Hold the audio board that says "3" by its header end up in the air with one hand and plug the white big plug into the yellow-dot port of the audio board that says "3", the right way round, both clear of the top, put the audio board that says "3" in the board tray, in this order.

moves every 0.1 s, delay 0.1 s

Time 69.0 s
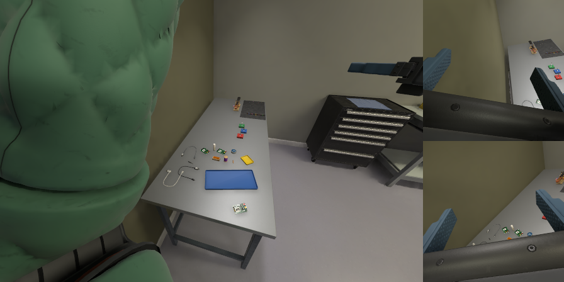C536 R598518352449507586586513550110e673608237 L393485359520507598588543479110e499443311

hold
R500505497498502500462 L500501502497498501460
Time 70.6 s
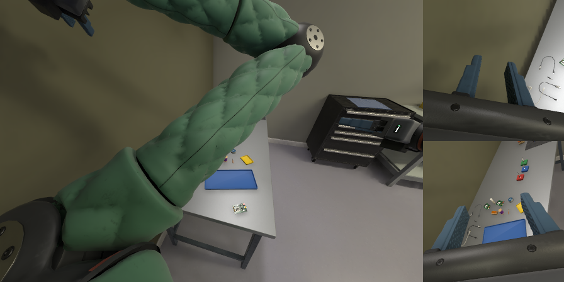C536 R605557343473531591593534516072e673619213 L415497371467553578589546507033e545509342

R498526495493506502500 L523515504497485500500e519587509
R497524494493506502500 L524515502499485500500e514589507
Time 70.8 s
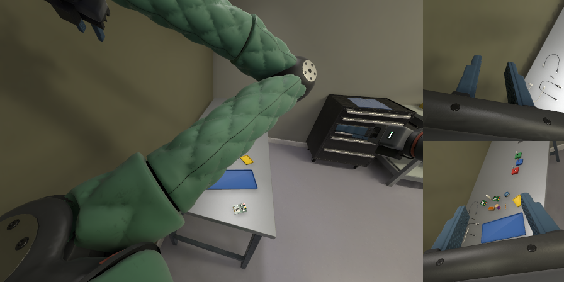C536 R606563342476535590592537510072e672620210 L420500372458555572587546516033e549524344

R497524495493506502500 L524515502500485500500e507587505
R498523496493506502500 L525516501501485499500e509581496
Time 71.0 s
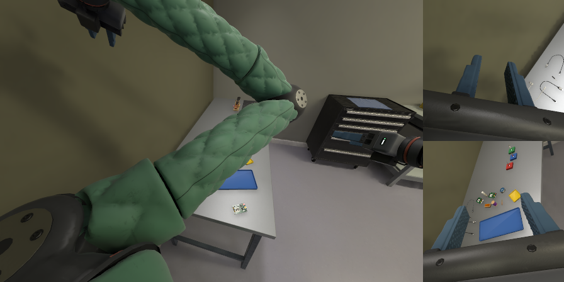C536 R605568341479539590592539505072e672621209 L426503372450555567585546525033e551541347

R497523496493505502500 L526517501502486499500e503581496
R496523496494505502500 L527518500503486499500e499581494
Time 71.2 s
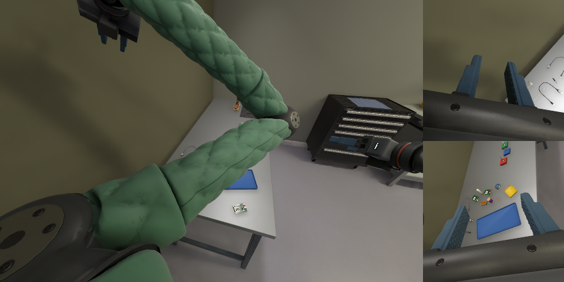C536 R605573340482543588592540499072e671623208 L432507373444555562582546535033e552556347

R495525496493506502500 L527521500505486499500e496581490
R494524497493507502500 L528522500506486499500e490584490
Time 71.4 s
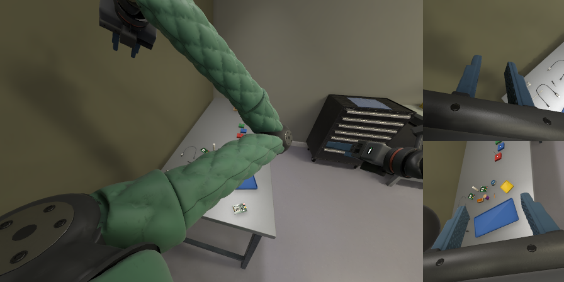C536 R605579339485547587591542494072e670624207 L438511373438553557578544544033e551571347

R493525497493507502500 L529526498508486499500e487581484
R492526498492506502500 L529527498509486499500e486579479
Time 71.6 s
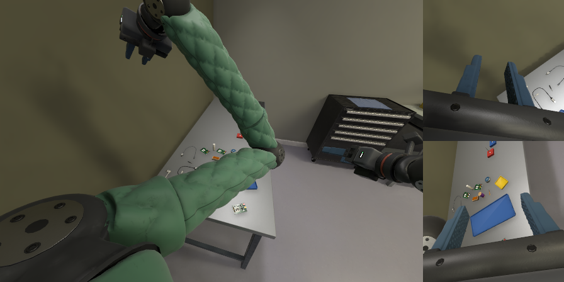C536 R604584339488551585589543487072e669626208 L445516373432551553573542554033e549587345

R492527497492506503500 L531530497511486499500e469585486
R491527497492507503500 L532533497513487498500e454588493
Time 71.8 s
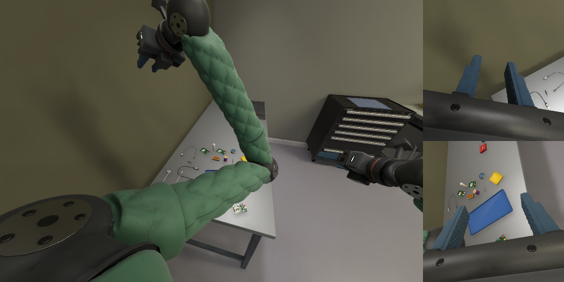C536 R603590338491556582588543480072e668628208 L452522372427547549567537564033e547603341

R489529498491508503500 L531538498514488498500e458582482
R488529499491508503500 L530541497515489498500e470573466
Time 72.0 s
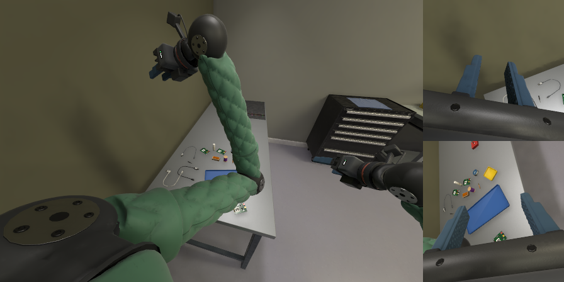C536 R601596338494560580586544473072e666631209 L459529372423543547561529574033e537620341

R488528498491508503500 L528543496516490498500e475566457
R487528498491507503500 L526545496517491497500e472563454
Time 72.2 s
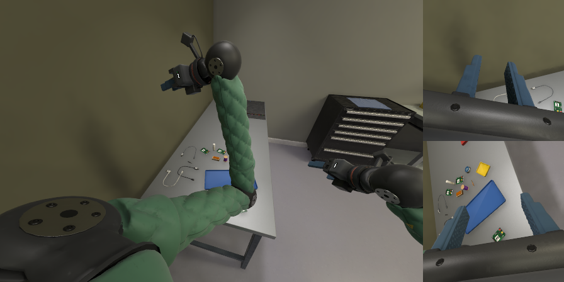C537 R599603338497565576583544465072e664633211 L466538371420538545555520581033e531635334

R486528499491507502500 L523547497517492497500e467559454
R484528500491508502500 L519550498516494497500e463556454
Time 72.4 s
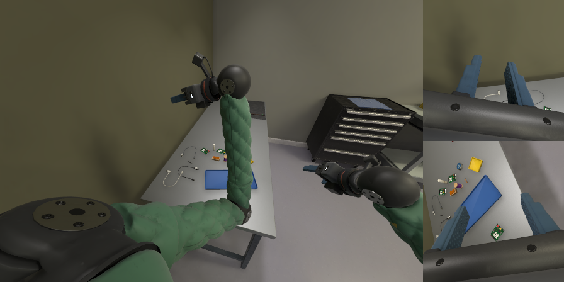C536 R597609337499570572580544458072e662637214 L471548370417534545550508586033e525648325

R482527501491508503500 L515552500515496497500e460552455
R482526502492507503500 L510551501514497497500e450546465
